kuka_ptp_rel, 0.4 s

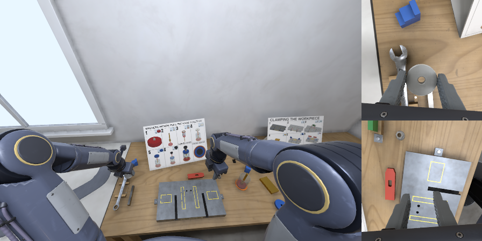R joints -54 28 -45 110 -1 54 80, 404 -129 186, 1 -1 -100, -93 -38 0, 34. L joints 8 20 -14 118 -21 23 -8, 423 333 101, 26 -1 -97, -4 -100 0, 47. Torso joints 569. Base. Camera 60 7 749, 81 6 -58, 7 -100 0

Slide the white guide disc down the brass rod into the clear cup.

R: PTP_REL {A1 0.03, A2 0.00, A3 0.02, A4 0.06, A5 -0.01, A6 -0.06, A7 -0.01}
L: PTP_REL {A1 -0.42, A2 -1.00, A3 -0.93, A4 2.62, A5 -1.01, A6 -1.68, A7 0.83}
L: GRIP(37.2)
